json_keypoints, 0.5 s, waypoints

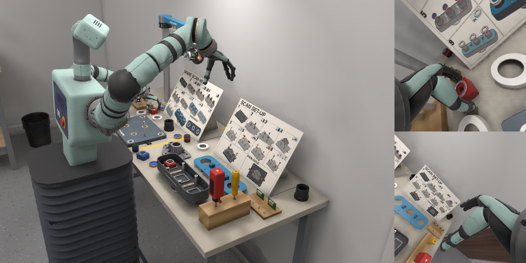R 391 -401 1324, 0 0 -100, 100 0 0, 81, tips 13 -10 103, 18 89 104, 3 90 105. L 539 520 823, 0 0 -100, -99 -11 0, 60, tips 12 -3 104, 18 -76 105, 3 -75 105. Base. Camera -279 -1419 1746, 45 77 -46, 87 -50 1
{"right": {"points": [391.1, -401.1, 1443.7, 340.9, -401.0, 1323.6, 441.5, -401.0, 1323.7], "thumb": [12.6, -10.4, 103.3], "index": [17.8, 89.0, 104.3], "middle": [3.4, 89.6, 105.3]}, "left": {"points": [539.0, 519.3, 942.9, 499.1, 515.5, 823.0, 578.4, 523.9, 822.8], "thumb": [12.2, -3.3, 104.1], "index": [17.9, -75.9, 105.2], "middle": [3.0, -75.2, 105.0]}, "base": [0.0, 0.0, 0.000]}

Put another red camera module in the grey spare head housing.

{"right": {"points": [391.0, -401.2, 1443.7, 340.8, -401.0, 1323.7, 441.4, -401.0, 1323.7]}, "left": {"points": [538.8, 519.4, 943.0, 508.6, 516.7, 823.0, 568.6, 523.1, 822.9], "thumb": [12.3, -13.1, 104.1], "index": [17.9, -66.2, 105.2], "middle": [3.1, -65.8, 105.0]}, "base": [0.1, 0.0, 0.000]}
